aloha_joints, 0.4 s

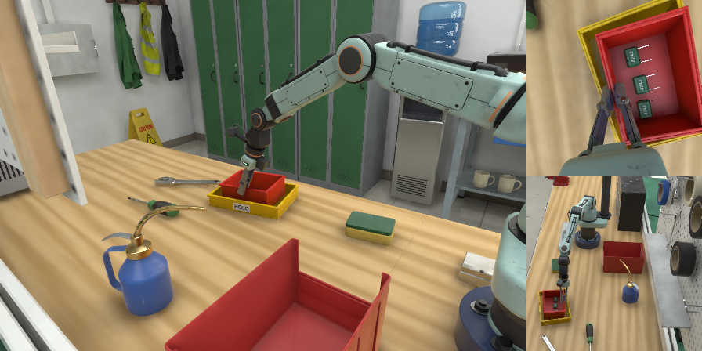R joints 11 68 -3 56 -10 34 -13, 586 -98 61, 38 1 -93, 14 -99 5, 3. Camera 70 444 402, 59 -71 -38, -78 -62 -5
[0.183, 1.184, -0.061, 0.975, -0.167, 0.597, -0.228, 0.04]

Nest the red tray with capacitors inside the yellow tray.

[0.185, 1.184, -0.060, 0.977, -0.168, 0.593, -0.228, 0.41]
